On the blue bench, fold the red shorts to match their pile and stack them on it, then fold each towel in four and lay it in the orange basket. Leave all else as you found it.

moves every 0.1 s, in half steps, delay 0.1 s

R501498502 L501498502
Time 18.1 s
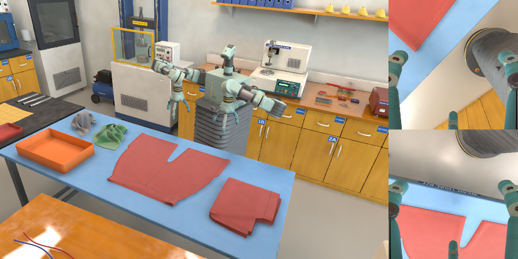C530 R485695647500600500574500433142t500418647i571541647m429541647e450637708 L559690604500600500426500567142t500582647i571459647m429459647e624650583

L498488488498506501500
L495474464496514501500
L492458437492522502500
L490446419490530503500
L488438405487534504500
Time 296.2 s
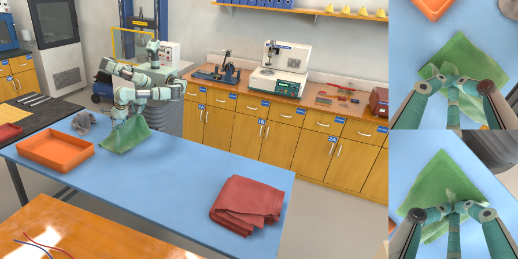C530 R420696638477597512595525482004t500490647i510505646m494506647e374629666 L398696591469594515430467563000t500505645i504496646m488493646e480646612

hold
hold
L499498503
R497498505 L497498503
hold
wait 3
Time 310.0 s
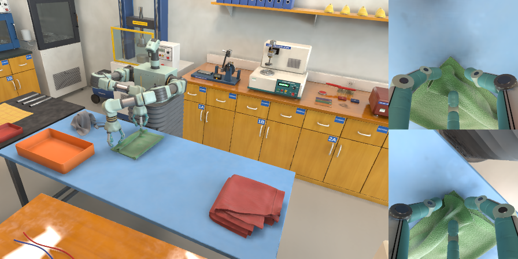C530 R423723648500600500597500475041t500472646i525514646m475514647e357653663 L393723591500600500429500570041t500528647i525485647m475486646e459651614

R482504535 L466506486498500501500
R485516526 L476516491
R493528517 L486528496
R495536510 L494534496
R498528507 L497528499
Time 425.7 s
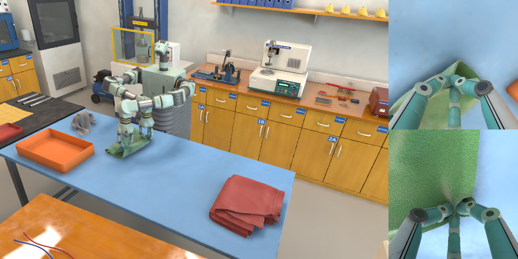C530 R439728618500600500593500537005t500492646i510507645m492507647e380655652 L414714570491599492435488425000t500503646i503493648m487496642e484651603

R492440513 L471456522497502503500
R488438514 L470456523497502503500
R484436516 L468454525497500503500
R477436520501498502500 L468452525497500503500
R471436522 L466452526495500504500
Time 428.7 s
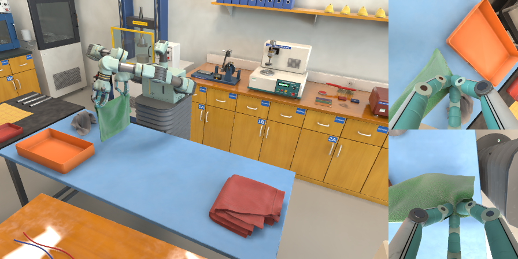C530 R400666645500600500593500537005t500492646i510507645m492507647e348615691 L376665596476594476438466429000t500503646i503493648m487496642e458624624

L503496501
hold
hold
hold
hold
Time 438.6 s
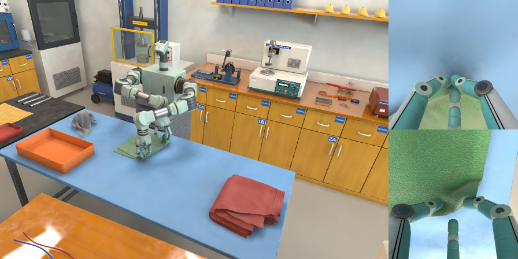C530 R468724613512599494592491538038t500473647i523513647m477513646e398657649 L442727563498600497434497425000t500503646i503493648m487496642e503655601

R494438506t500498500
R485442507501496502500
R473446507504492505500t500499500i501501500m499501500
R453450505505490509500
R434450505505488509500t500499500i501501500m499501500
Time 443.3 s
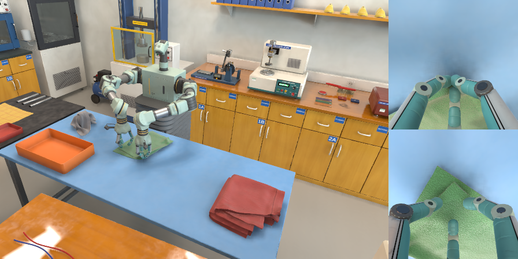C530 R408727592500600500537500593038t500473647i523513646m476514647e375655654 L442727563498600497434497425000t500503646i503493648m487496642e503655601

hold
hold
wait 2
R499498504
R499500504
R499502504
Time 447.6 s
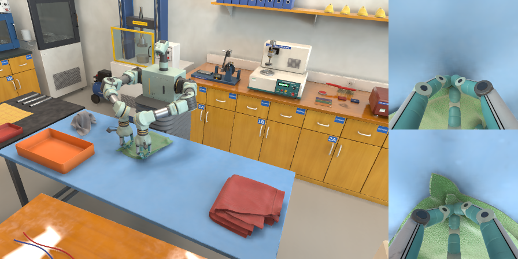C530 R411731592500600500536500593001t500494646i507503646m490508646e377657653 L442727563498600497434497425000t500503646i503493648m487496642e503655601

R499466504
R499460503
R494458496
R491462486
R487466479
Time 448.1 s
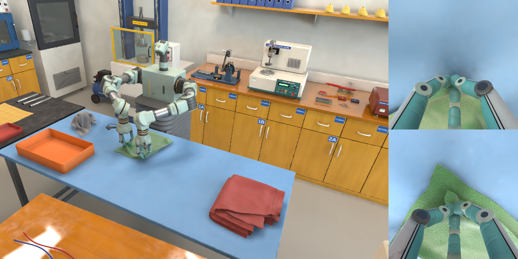C530 R410725592500600500536500593001t500495646i507502646m490508646e377654653 L442727563498600497434497425000t500503646i503493648m487496642e503655601

R486474475
R487482481
hold
hold
hold
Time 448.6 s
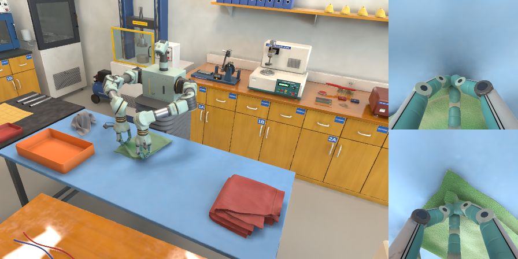C530 R408721587500600500536500593001t500495646i507502646m490508646e381653652 L442727563498600497434497425000t500503646i503493648m487496642e503655601

hold
R497504503498498501500
R494512502498494501500
R492518501500492500500
R492520501500492500500
R494520500500492500500
R496522501500492500500
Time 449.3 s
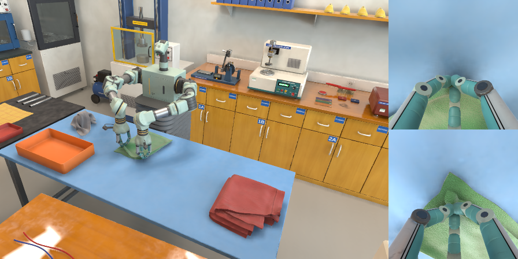C530 R407724587500600500533500594001t500495646i507502646m490508646e381655652 L442727563498600497434497425000t500503646i503493648m487496642e503655601

R497520503500492500500
R497518505500494500500t500530476i464481463m535477465
Rt500523484i471485475m529481476
R497504503t500507495i488495492m514490492
Rt500495500i502502500m501497500
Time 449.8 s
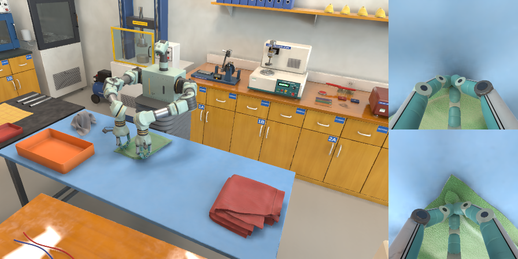C530 R407728586500600500529500596001t500494646i507502646m490508646e381657652 L442727563498600497434497425000t500503646i503493648m487496642e503655601

Rt500494500i504504500m500498500
Rt500495500i504506501m500499500
Rt500493501i505507501m498500500
Rt500495500i505505500m496501499
R499496504t500497500i503502500
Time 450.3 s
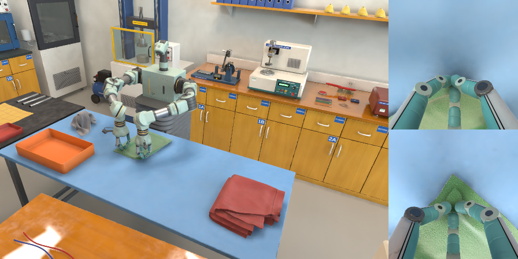C530 R407728586500600500528500596010t500487646i511507646m489506647e381657652 L442727563498600497434497425000t500503646i503493648m487496642e503655601

Ri501500500m498501500
Rt500496500i503501500m496503500
R497496505
Rt500497500
hold
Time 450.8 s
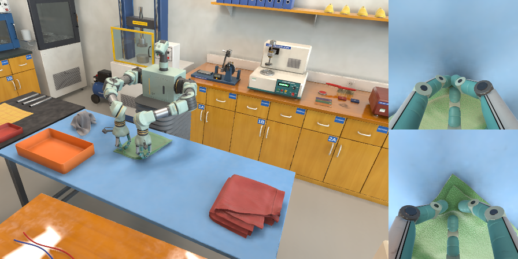C530 R407728586500600500528500596021t500481646i516509646m484509646e381657652 L442727563498600497434497425000t500503646i503493648m487496642e503655601

R499496503t500497500i503502500m497502500
R499494503500498500500
Rt500496500i504502500m496502500
R497492505500496500500t500496500i504502500m496502500
R497488505t500496500i504502500m496502500
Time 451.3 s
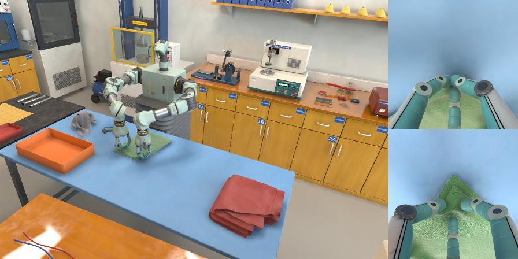C530 R406728586500600500528500596029t500477646i519512646m480511646e381657652 L442727563498600497434497425000t500503646i503493648m487496642e503655601

R497486505500496500500t500495500i504502500m496503500
R497484505t500496500i504502500m496502500
R497482505500496500500t500495500i505503500m496503500
R497482505
hold
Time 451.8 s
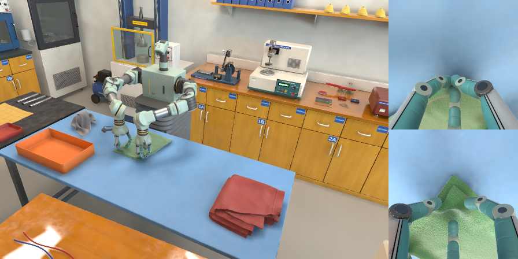C530 R406726586500600500526500597043t500470646i525515646m475514646e381656652 L442727563498600497434497425000t500503646i503493648m487496642e503655601

hold
hold
R499496503
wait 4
R501506508498494501500t500498500i502501500m498501500
R504514511500490500500t500497500m497501500
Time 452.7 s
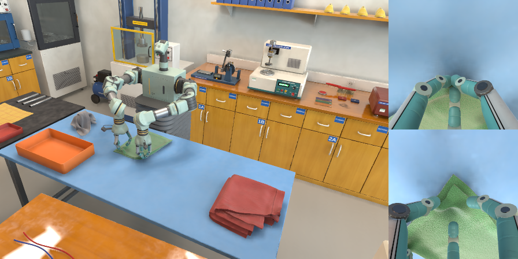C530 R406724586500600500525500597048t500468646i528516646m473516646e381655652 L442727563498600497434497425000t500503646i503493648m487496642e503655601

R504526511500488500500
R503532510
R500528506
hold
hold
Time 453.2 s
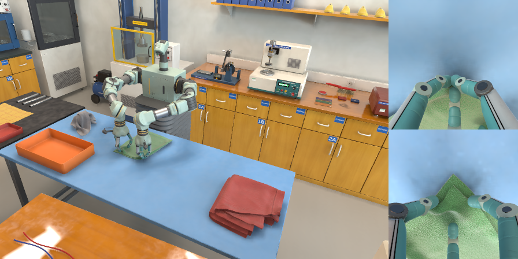C530 R406729587500600500519500598053t500465647i529517646m470517646e380657652 L442727563498600497434497425000t500503646i503493648m487496642e503655601

hold
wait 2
R499500504
R499502503
R499504504
R499506503
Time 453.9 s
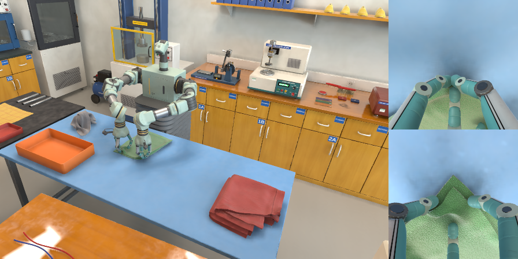C530 R406730587500600500519500598053t500465647i529517646m470517646e380658652 L442727563498600497434497425000t500503646i503493648m487496642e503655601

R499506504
R499506504
R499506504
Rm500501501
hold
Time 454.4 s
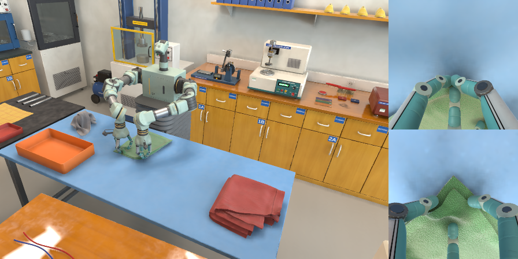C530 R406731587500600500519500598053t500465647i529517646m470517646e380659652 L442727563498600497434497425000t500503646i503493648m487496642e503655601

Ri501500500
Rm499501501
Ri501501501
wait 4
Rt500505500i495497500m503498501
R501502504m504498501
Rt500505500i495497500m504498500
Rt500505500i495497500m505497500
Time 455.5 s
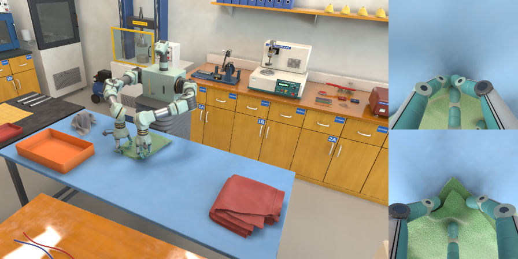C530 R407731587500600500519500598046t500470646i526515647m472516647e380659652 L442727563498600497434497425000t500503646i503493648m487496642e503655601

R499504503t500505500i495497500m505497500
Rt500505500i495497500
Rt500505500i495497500m504498500
Rt500505500i495497500m504498500
Rt500505500i495497500m504498500
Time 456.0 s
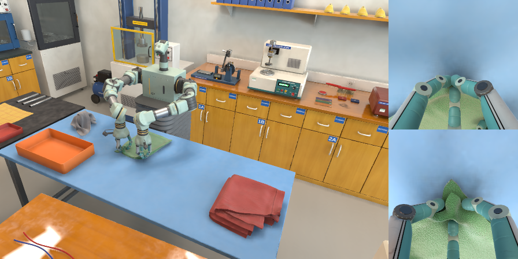C530 R407731587500600500519500598034t500477647i520512647m476514646e380659652 L442727563498600497434497425000t500503646i503493648m487496642e503655601

Rt500505500i495497499m504498500
Rt500505500i495497499m504498500
Rt500505500i495497500m504498500
Rt500505500m504498500
Rt500506500i496497500m504497500
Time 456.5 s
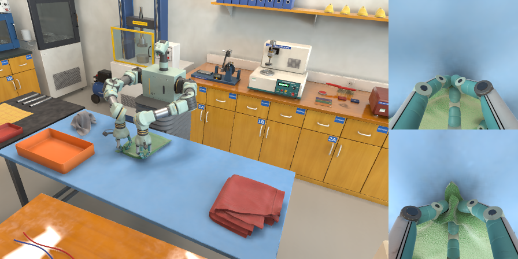C530 R407731587500600500519500598022t500483647i514508647m480512646e380659652 L442727563498600497434497425000t500503646i503493648m487496642e503655601

Rt500506499i495497499
Rt500507499i495497499m504497500
Rt500507499i494496499m499500500
Rt500501499
Rt500503498i496497498m503498499
Rt500516491i481487486m520488490
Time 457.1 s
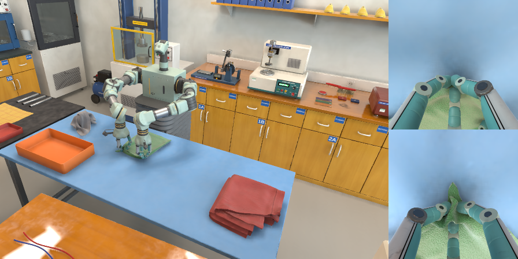C530 R407731587500600500519500598016t500488648i510508648m481511646e380659652 L442727563498600497434497425000t500503646i503493648m487496642e503655601

Rt500528483i468480472m533481478
Rt500533476i462476461m537479468
Ri463476462m534480470
Rt500530478
hold
R501500504
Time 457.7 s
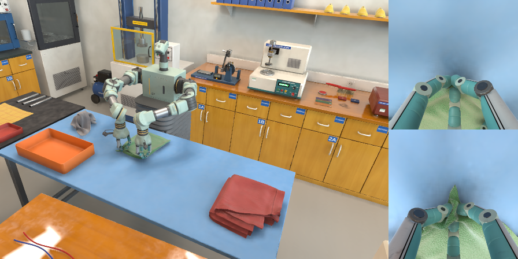C530 R407732587500600500519500598007t500492645i507508646m487508644e380659652 L442727563498600497434497425000t500503646i503493648m487496642e503655601

hold
R503500503
hold
R503502503
R503502503
hold
R503500503m533480471
hold
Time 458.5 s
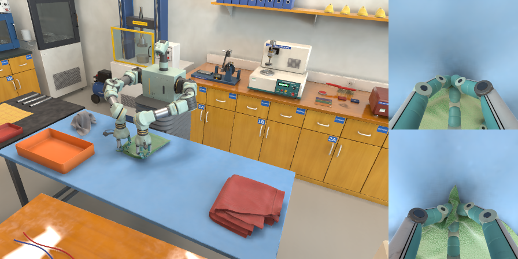C530 R407732587500600500519500598007t500492645i507508646m487508644e381659652 L442727563498600497434497425000t500503646i503493648m487496642e503655601

R503500503
R503502503
R503502503
R503502503
R503500503
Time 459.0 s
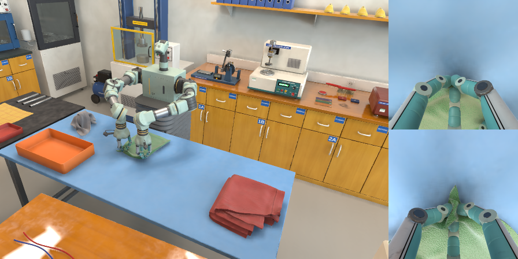C530 R408732587500600500519500598007t500492645i507508646m487508644e381659651 L442727563498600497434497425000t500503646i503493648m487496642e503655601

hold
R503500503
R503502503
R503502503
R503502503
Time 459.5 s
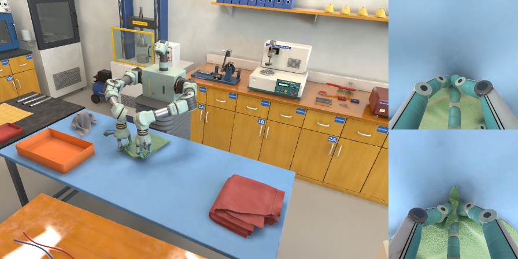C530 R408732587500600500519500598007t500492645i507508646m487508644e382660651 L442727563498600497434497425000t500503646i503493648m487496642e503655601

R503500503
hold
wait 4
R502486506 L502482506502500499500
R502470508 L502466508504500499500
R502454512499500498500 L504448511506500498500
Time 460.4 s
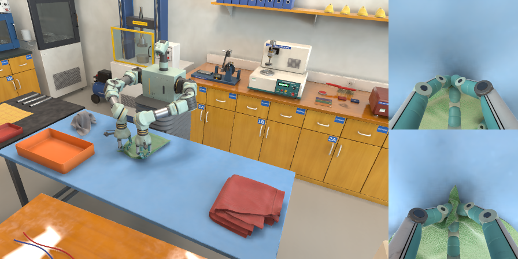C530 R408732586500600500519500598007t500492645i507508646m487508644e382659651 L442727563499600497434497425000t500503646i503493648m487496642e503655601

R502444514 L505442515505500496500
R501438516 L506438519
R501436516 L507436521504500499500
R502434520i465476463 L508432525
R504432524499500498500 L509430527
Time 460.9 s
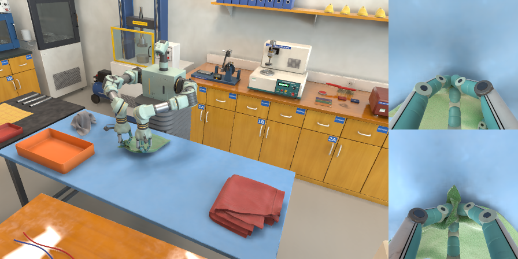C530 R409722588500600500519500598006t500492645i507508646m487508644e380653653 L443717566500600500434500425000t500503646i503493648m487496642e504649602

R505430528 L508428531
R504428532 L509428535501500502500
R505428536499500498500 L508426537
R506426538 L509426539
R505428541499500498500 L510428543
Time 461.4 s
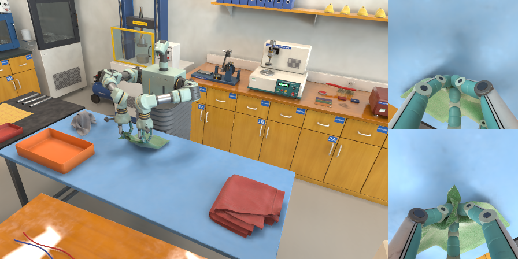C530 R410709593501600499519501598006t500492645i507508646m487508644e377643656 L445703571499600501434500425000t500503646i503493648m487496642e508641604

R505432541 L508432544501500502500
R502450533499500498500 L507448534
hold
hold
hold
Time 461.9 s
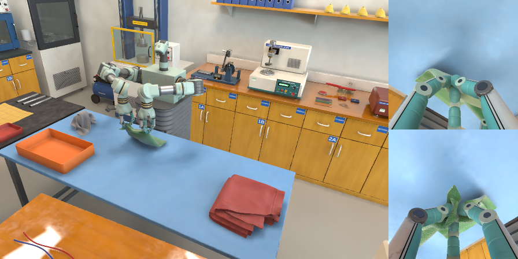C530 R411698599502600498519501598006t500492645i507508646m487508644e373635660 L446692578498600501434499425000t500503646i503493648m487496642e512635607

hold
hold
hold
L499496504
hold
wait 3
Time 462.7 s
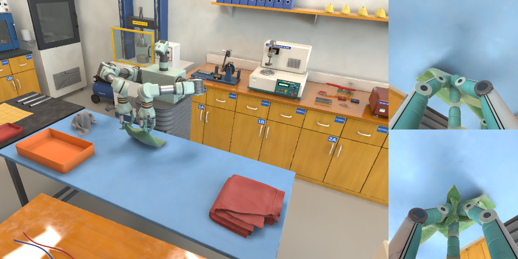C530 R411698599502600499519501598006t500492645i507508646m487508644e373635660 L446692578498600501434499425000t500503646i503493648m487496642e512634607

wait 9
R501474516499502498500 L502476520
R502452531 L504456539501502502500
R503434547 L507436554
R504428558499500496500 L508432563
R503432562 L508432565503500501500
R503436562499500496500 L507436565503500501500
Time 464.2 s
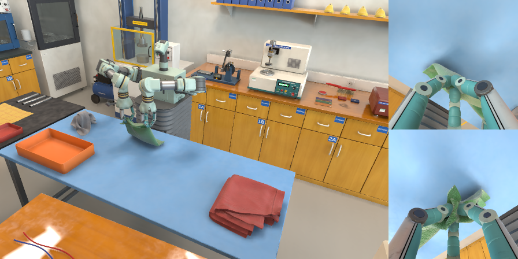C530 R412690604503600498520501598006t500492645i507508646m487508644e370630664 L447685584497600501434499425000t500503646i503493648m487496642e515630609

R502440563 L504438564
R500442563499500498500 L503440566501500502500
R498442564 L501442567
R495442567 L498442570
R491444568 L494444571
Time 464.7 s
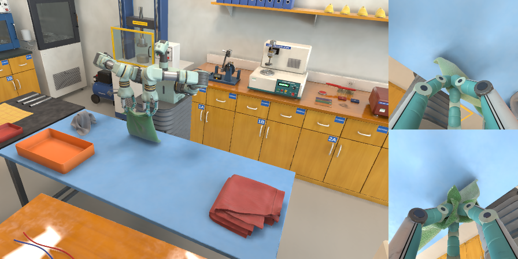C530 R412679616505600497520502598006t500492645i507508646m487508644e364622672 L448673596496600502434499425000t500503646i503493648m487496642e518624613

R486448568 L490448573
R484454568 L488452571
R484458568 L488458571502500499500
R484466568 L487464569
R486470566 L487470569
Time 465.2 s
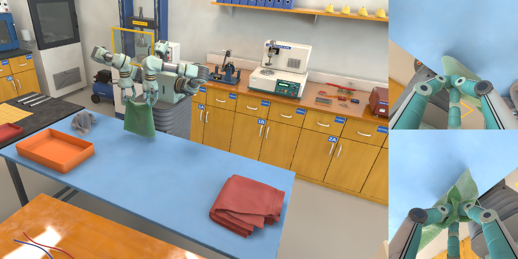C530 R410669628505600498520501598006t500492645i507508646m487508644e358616681 L447664609495600502434498425000t500503646i503493648m487496642e518618616

R486476566 L486476568
R483480564 L486480566
R483484563 L485484564
R484488560 L484486562
R484490556 L484488560
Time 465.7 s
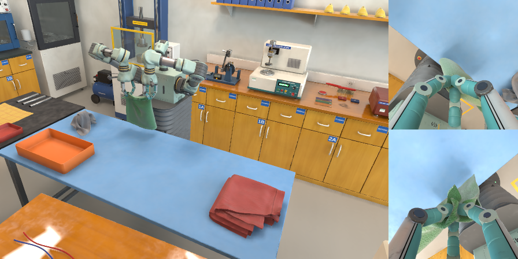C530 R407665640505600498520501598006t500492645i507508646m487508644e352613689 L444659622496600502434499425000t500503646i503493648m487496642e515615618

R486492553 L484492556
R489494537 L490494541
R493496523
hold
R501498504
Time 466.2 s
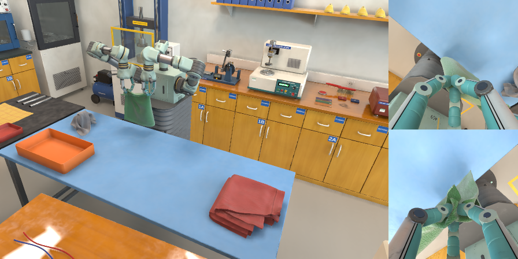C530 R404664649505600498520501598006t500492645i507508646m487508644e348613695 L441658631496600502434499425000t500503646i503493648m487496642e512613619

hold
hold
hold
hold
hold
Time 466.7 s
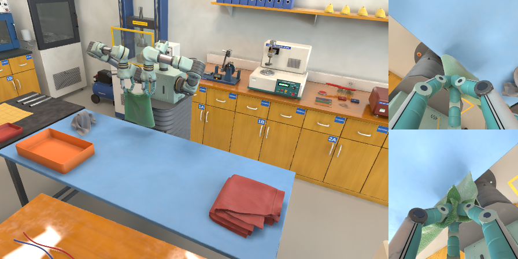C530 R404664649505600498520501598006t500492645i507508646m487508644e347613695 L441658631496600503434499425000t500503646i503493648m487496642e512613619

hold
hold
hold
hold
hold
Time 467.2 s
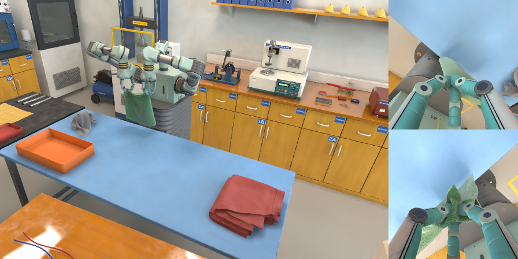C530 R404664649505600498520501598006t500492645i507508646m487508644e347613695 L441658631496600503434499425000t500503646i503493648m487496642e512613619

hold
hold
hold
hold
hold
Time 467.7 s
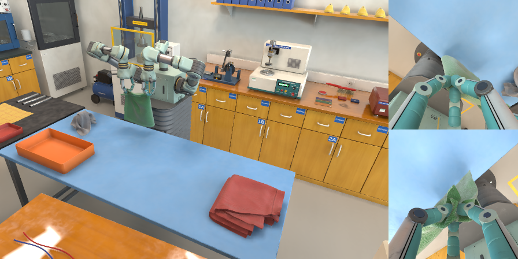C530 R404664649505600498520501598006t500492645i507508646m487508644e347613695 L441658631496600503434499425000t500503646i503493648m487496642e512613619

hold
hold
hold
hold
hold
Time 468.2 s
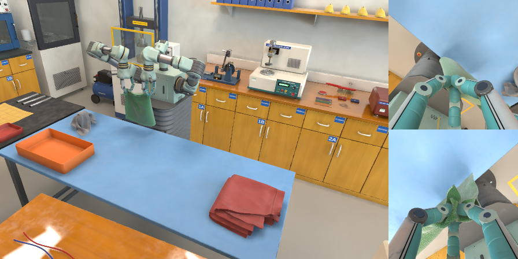C530 R404664649505600498520501598006t500492645i507508646m487508644e347613695 L441658631496600503434499425000t500503646i503493648m487496642e512613619

hold
hold
hold
R499510498 L495508497
R497522497 L491516492
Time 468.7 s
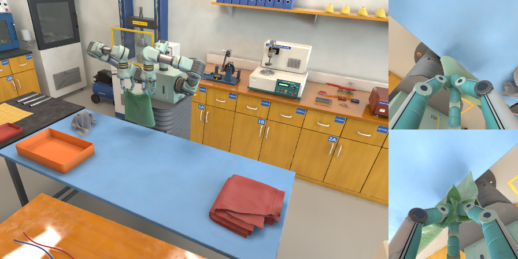C530 R404664649505600498520501598006t500492645i507508646m487508644e347613695 L441658631496600503434499425000t500503646i503493648m487496642e512613619

R495534491 L487526485
R494538487 L485528480
R493538485 L484530476498498501500
R491538484 L485528473
R489538480 L484526471
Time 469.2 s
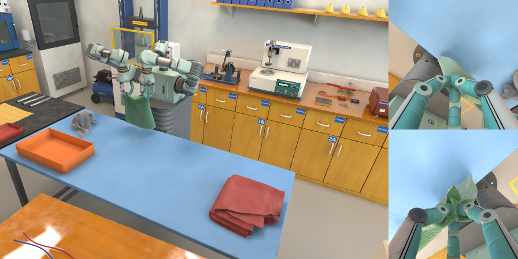C530 R403670647505600498520501598006t500492645i507508646m487508644e346616693 L439663628496600503434499425000t500503646i503493648m487496642e510615617

R489536478 L483524468
R487532473 L481522462
R484530470 L480520458
R479526463 L479518456
R478524459 L479518454
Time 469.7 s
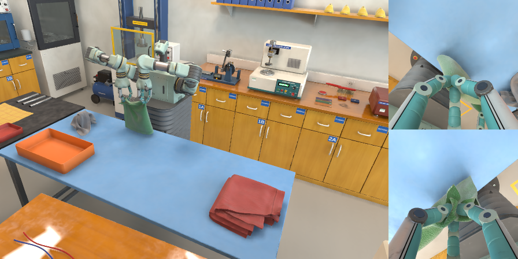C530 R401677642505600498520501598006t500492645i507508646m487508644e345620690 L436668621496600502434499425000t500503646i503493648m487496642e508619614

R477522455 L476520453
R476522451 L476520451
R476522451 L476520451
R475522449 L478520451
R474524452498500501500 L478522452
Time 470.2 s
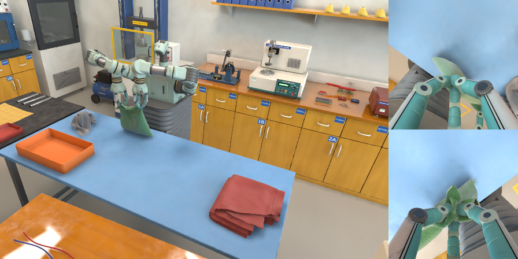C530 R396682633505600498520501598006t500492645i507508646m487508644e345624686 L431672611496600502434499425000t500503646i503493648m487496642e503621613

R476526453 L476524453
R476526453 L476524453
R476524453 L476524453
R477526455 L477524455
R477526457 L479526456
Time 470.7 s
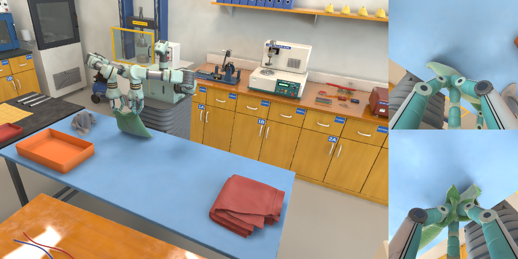C530 R391687623505600498520501598006t500492645i507508646m487508644e347628682 L426677602496600502434499424000t500503646i503493648m487496642e498625611

R478526459 L480526458
R479528461 L481526460
R481528462 L481528462
R482528464 L482528464
R482530466 L483528468
